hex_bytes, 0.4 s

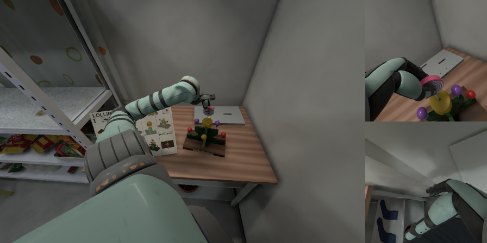R 245 583 -189, -12 27 95, 74 67 -10, 81, tips 13 -10 103, 18 89 104, 3 90 105. L 103 375 456, 36 93 -9, -25 0 -97, 7, tips 12 -29 105, 17 -48 105, 4 -49 105. Base. Head 56 42. Camera 639, -4 70 72, 100 5 0

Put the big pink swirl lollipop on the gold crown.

8008008008008008000008008008008008008008008008007F17EB8347E080E7F3FFF800800800800800800800800800800800800800800
